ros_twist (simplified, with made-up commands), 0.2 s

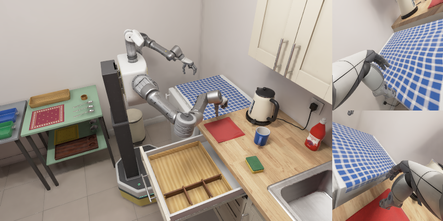R 565 -301 990, 8 5 -99, 81 58 10, 72, tips 11 7 134, 25 95 135, 7 95 135, -11 43 72. L 565 300 981, 7 -4 -100, -84 53 -8, 73, tips 11 -6 134, 26 -95 135, 7 -95 135, -11 -44 71. Base. Camera -73 -1395 1955, 18 77 -61, 96 -27 -6

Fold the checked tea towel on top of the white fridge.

right_twist: {linear: {x: 0.000, y: 0.000, z: 0.000}, angular: {x: 0.00, y: 0.00, z: 0.00}}
right_gripper: {position: 0.072}
right_thumb: {thumb_x: 0.000, thumb_y: 0.000, thumb_z: 0.000}
right_index: {index_x: 0.000, index_y: 0.000, index_z: 0.000}
right_middle: {middle_x: 0.000, middle_y: 0.000, middle_z: 0.000}
right_ring: {ring_x: 0.000, ring_y: 0.000, ring_z: 0.000}
left_twist: {linear: {x: 0.000, y: 0.000, z: 0.000}, angular: {x: 0.00, y: 0.00, z: 0.00}}
left_gripper: {position: 0.073}
left_thumb: {thumb_x: 0.000, thumb_y: 0.000, thumb_z: 0.000}
left_index: {index_x: 0.000, index_y: 0.000, index_z: 0.000}
left_middle: {middle_x: 0.000, middle_y: 0.000, middle_z: 0.000}
left_ring: {ring_x: 0.000, ring_y: 0.000, ring_z: 0.000}
cmd_vel: {linear: {x: -0.013, y: 0.017}, angular: {z: 0.26}}
